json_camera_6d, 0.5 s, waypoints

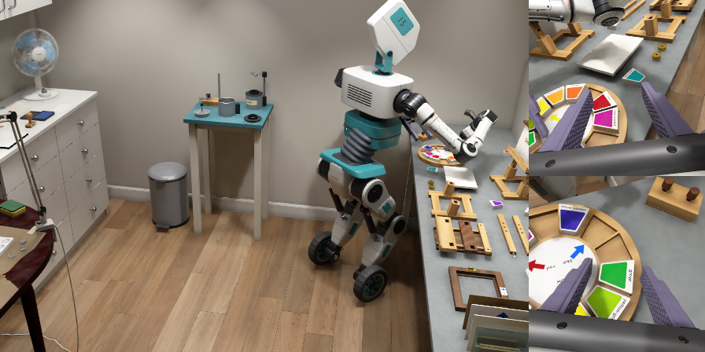R 956 -156 2892, -49 49 72, 66 -34 68, 70. L 787 -194 2786, 35 76 -55, -92 17 -36, 70. Base. Camera 1958, 1 -89 -45
{"right": {"position": [0.956, -0.156, 2.892], "rotation": [-0.572, -0.806, 0.154, 0.655, -0.336, 0.677], "gripper": 0.070}, "left": {"position": [0.787, -0.194, 2.786], "rotation": [0.182, -0.627, -0.757, -0.918, 0.167, -0.359], "gripper": 0.070}, "base": [0.000, 0.000, 0.000]}

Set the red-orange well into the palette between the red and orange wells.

{"right": {"position": [0.962, -0.174, 2.888], "rotation": [-0.563, -0.809, 0.169, 0.670, -0.328, 0.666], "gripper": 0.070}, "left": {"position": [0.787, -0.194, 2.786], "rotation": [0.181, -0.627, -0.757, -0.918, 0.168, -0.358], "gripper": 0.070}, "base": [0.000, 0.000, 0.000]}
